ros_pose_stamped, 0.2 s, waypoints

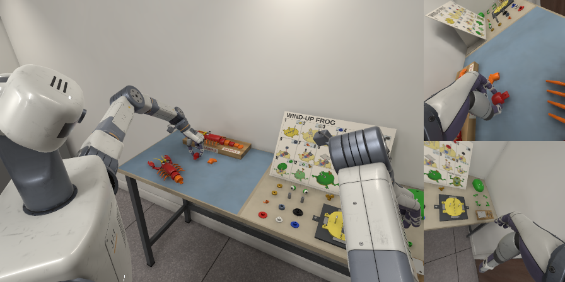R 633 -129 289, 0 0 -100, 100 0 0, 96, tips 15 -12 123, 21 106 124, 4 106 125, -13 107 122, -28 104 102. L 442 669 32, 0 0 -100, -83 56 0, 14, tips 15 -26 124, 16 -66 125, 7 -44 65, -10 -41 58, -22 -41 52. Base. Camera 228 -386 685, 24 85 -48, 96 -29 -3
right_pose: {position: {x: 0.6331, y: -0.1287, z: 0.2886}, orientation: {x: -0.707, y: -0.707, z: 0.000, w: 0.000}}
right_gripper: {position: 0.0960}
right_thumb: {thumb_x: 0.0149, thumb_y: -0.0120, thumb_z: 0.1231}
right_index: {index_x: 0.0211, index_y: 0.1056, index_z: 0.1242}
right_middle: {middle_x: 0.0039, middle_y: 0.1063, middle_z: 0.1253}
right_ring: {ring_x: -0.0125, ring_y: 0.1067, ring_z: 0.1216}
right_little: {little_x: -0.0281, little_y: 0.1044, little_z: 0.1022}
left_pose: {position: {x: 0.4418, y: 0.6695, z: 0.0322}, orientation: {x: -0.470, y: 0.883, z: -0.001, w: 0.001}}
left_gripper: {position: 0.0141}
left_thumb: {thumb_x: 0.0149, thumb_y: -0.0261, thumb_z: 0.1241}
left_index: {index_x: 0.0155, index_y: -0.0659, index_z: 0.1249}
left_middle: {middle_x: 0.0066, middle_y: -0.0445, middle_z: 0.0645}
left_ring: {ring_x: -0.0098, ring_y: -0.0415, ring_z: 0.0577}
left_little: {little_x: -0.0216, little_y: -0.0405, little_z: 0.0524}
base: {forward: 0.0000, left: 0.0000, turn_left: 0.000}

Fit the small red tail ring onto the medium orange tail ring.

right_pose: {position: {x: 0.6330, y: -0.1286, z: 0.2887}, orientation: {x: -0.707, y: -0.707, z: 0.000, w: 0.000}}
left_pose: {position: {x: 0.4386, y: 0.6618, z: 0.0539}, orientation: {x: -0.486, y: 0.874, z: -0.001, w: 0.001}}
left_gripper: {position: 0.0000}
left_thumb: {thumb_x: 0.0160, thumb_y: -0.0327, thumb_z: 0.1230}
left_index: {index_x: 0.0162, index_y: -0.0599, index_z: 0.1235}
left_middle: {middle_x: 0.0065, middle_y: -0.0445, middle_z: 0.0644}
left_ring: {ring_x: -0.0100, ring_y: -0.0416, ring_z: 0.0582}
left_little: {little_x: -0.0213, little_y: -0.0406, little_z: 0.0522}
base: {forward: -0.0001, left: -0.0001, turn_left: 0.000}
